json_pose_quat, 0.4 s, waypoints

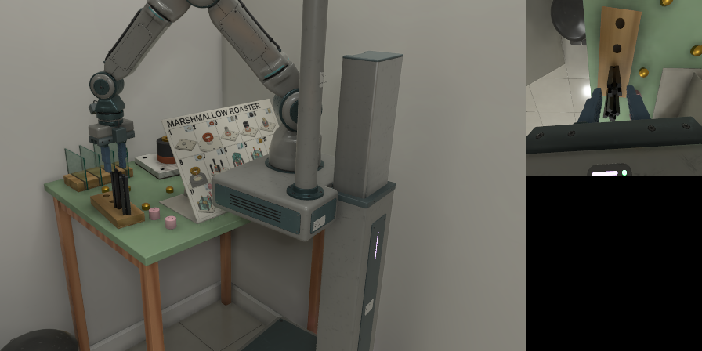R 433 323 153, 0 0 -100, -2 -100 0, 36. Base. Camera -640 1029 617, 58 -73 -37, -78 -62 2
{"arm": {"position": [0.433, 0.323, 0.153], "rotation": [0.001, -1.000, 0.008, -0.001], "gripper": 0.036}, "base": [0.000, 0.000, 0.000]}

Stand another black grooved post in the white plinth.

{"arm": {"position": [0.433, 0.322, 0.116], "rotation": [0.001, -1.000, 0.008, -0.002]}}
